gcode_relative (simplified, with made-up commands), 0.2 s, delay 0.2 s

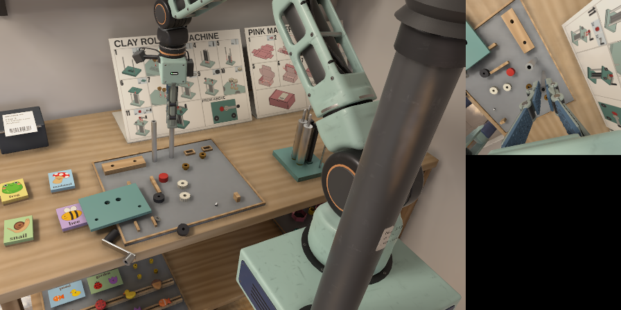R 619 81 132, 0 0 -100, 96 -26 0, 12. Base. Camera -280 430 698, 70 -43 -57, -47 -88 9

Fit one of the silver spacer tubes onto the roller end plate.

G91 G1 X-2.2 Y-3.9 Z35.2 A0.0 B0.0 C0.0 S0.0
